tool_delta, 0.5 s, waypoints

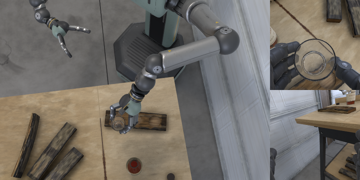R -295 1339 710, 79 7 -61, -61 11 -78, 126, tips 0 -75 145, 23 74 147, 0 74 147, -23 74 147. L -79 1237 282, -46 72 -52, -76 0 66, 51, tips 0 34 144, 23 -33 146, 0 -35 147, -23 -29 146. Camera 1376, -1 95 33, 100 1 0

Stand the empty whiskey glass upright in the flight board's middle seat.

R500500500500500500500 L458486473500500500485t500486497i500509499m500513498r500504499
